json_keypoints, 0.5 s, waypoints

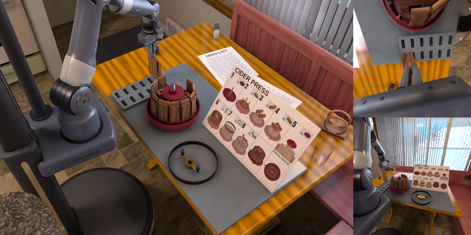R 473 234 948, -1 0 -100, -95 -31 1, 7. Base. Camera -15 -916 1862, 32 60 -73, 88 -48 0
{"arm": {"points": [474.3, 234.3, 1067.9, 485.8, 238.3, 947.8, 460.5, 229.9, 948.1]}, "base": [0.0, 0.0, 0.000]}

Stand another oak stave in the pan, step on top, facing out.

{"arm": {"points": [505.8, 131.7, 1075.8, 511.1, 139.7, 955.8, 499.5, 123.4, 955.9]}, "base": [-0.2, 0.0, 0.000]}
